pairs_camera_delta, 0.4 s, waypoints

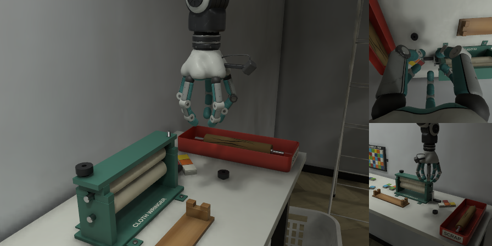R 45 -14 779, 0 95 31, -100 3 -9, 47, tips 0 -31 147, 30 -10 146, 18 25 147, -19 26 146, -30 -10 147. Camera 409, 0 -95 -32

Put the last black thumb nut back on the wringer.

position x=+46 y=+59 z=+64 rotation rx=-0.1 ry=-30.5 rz=-10.6 grip=+1 thumb thumb_x=+0 thumb_y=+0 thumb_z=+0 index index_x=-1 index_y=+0 index_z=+0 middle middle_x=+0 middle_y=+0 middle_z=+0 ring ring_x=+1 ring_y=+0 ring_z=+0 little little_x=-1 little_y=+0 little_z=+0
